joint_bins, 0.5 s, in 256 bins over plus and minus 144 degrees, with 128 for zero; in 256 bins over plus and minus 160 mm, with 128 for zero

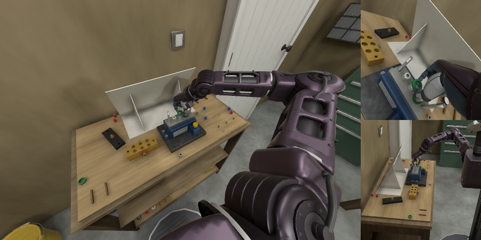R joints 120 76 -123 120 76 -50 31, 463 -260 161, 0 0 -100, 94 33 0, 13, tips 13 22 104, 13 57 105, 5 38 54, -8 35 48, -18 34 44. Torso joints 659. Base. Head -32 47. Camera 118 -45 540, 58 -36 -73, -53 -85 0

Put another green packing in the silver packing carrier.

125 129 127 128 124 131 130 0 128 128 128 128 128 128 128 128 128 128 128 128 128 128 128 128 128 128 128 128 128
